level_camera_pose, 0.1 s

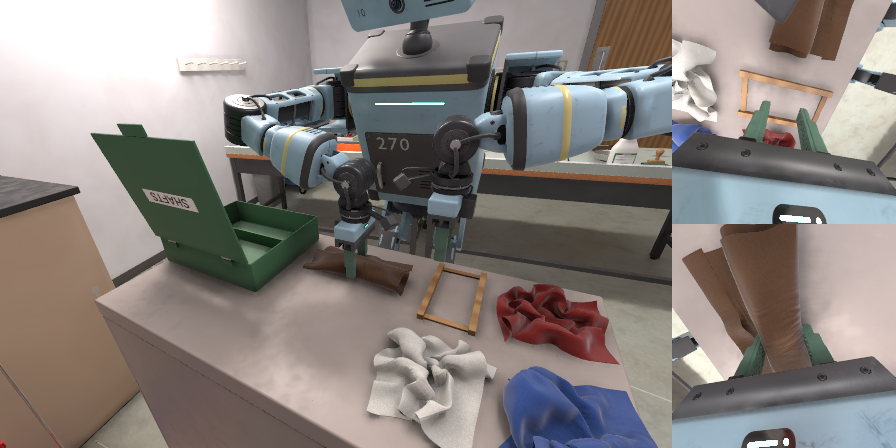R 28 396 591, 0 100 0, -47 0 -88, 50. L 191 312 510, 0 100 0, 48 0 88, 38. Base. Camera 420, -2 44 90, 100 5 0
R507599398500600500453500412050 L548578378500600500548500588038 B500500500

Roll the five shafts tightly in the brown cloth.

R507597398500600500453500412040
